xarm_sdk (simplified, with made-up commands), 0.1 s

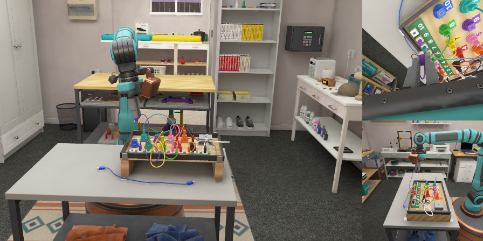R 586 383 226, -1 19 -98, -100 -6 0, 12. Camera 1610 1023 568, -87 -39 -29, -42 91 2
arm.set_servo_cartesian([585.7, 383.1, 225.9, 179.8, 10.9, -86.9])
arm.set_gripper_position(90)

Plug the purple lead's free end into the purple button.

arm.set_servo_cartesian([530.3, 398.0, 237.1, 179.8, 30.9, -77.8])
arm.set_gripper_position(0)
